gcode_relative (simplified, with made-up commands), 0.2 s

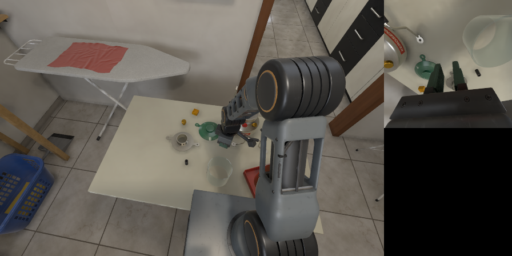R 414 93 135, 0 0 -100, -96 27 0, 22. Base. Camera 10 177 812, 56 8 -83, 15 -99 0

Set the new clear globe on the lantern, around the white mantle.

G91 G1 X-26.0 Y0.7 Z-1.1 A0.0 B0.1 C3.5 S21.8
